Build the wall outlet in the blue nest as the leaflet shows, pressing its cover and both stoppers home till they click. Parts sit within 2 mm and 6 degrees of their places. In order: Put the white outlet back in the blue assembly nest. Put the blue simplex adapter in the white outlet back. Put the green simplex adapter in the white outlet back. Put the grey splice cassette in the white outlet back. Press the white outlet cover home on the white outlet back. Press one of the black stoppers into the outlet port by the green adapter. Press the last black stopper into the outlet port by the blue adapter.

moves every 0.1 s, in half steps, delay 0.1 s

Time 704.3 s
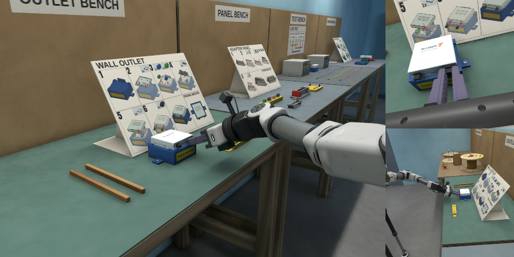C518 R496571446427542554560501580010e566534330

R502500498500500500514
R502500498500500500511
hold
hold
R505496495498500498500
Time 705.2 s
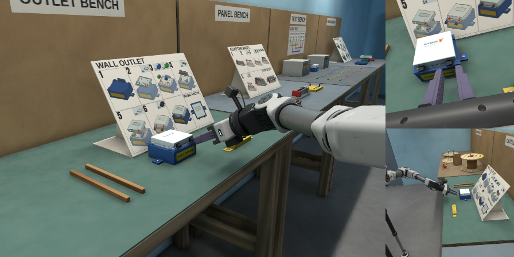C518 R500569443429547553560500580021e566527327

R546442465463500453540e477290522
R546442467463500453540e494314536
R535458478474500467540e503378529
R517480492488500484540e502444516
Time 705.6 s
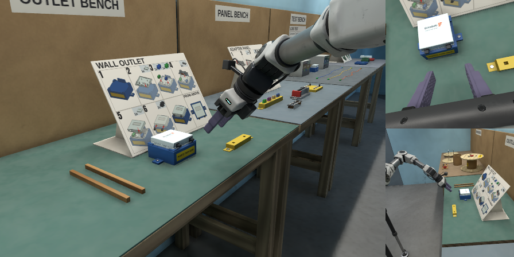C518 R510558435448577538560501580052e562489330

R502496498498500496540
R498500500500500498529
hold
hold
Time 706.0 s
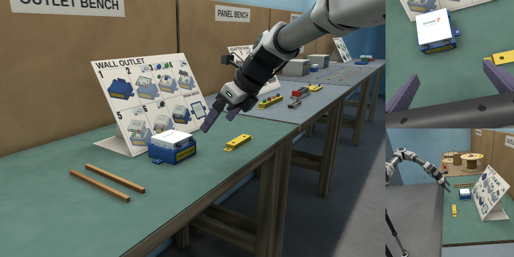C518 R512555434454582534560501580110e563482331

hold
hold
hold
hold
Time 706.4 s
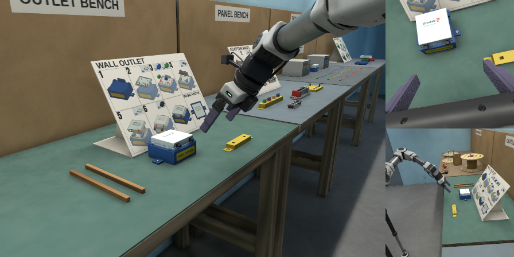C518 R512555434454582534560501580110e563482332

hold
hold
hold
hold
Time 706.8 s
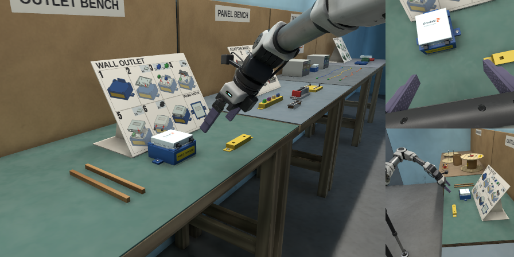C518 R512555434454582534560501580110e563482332

done
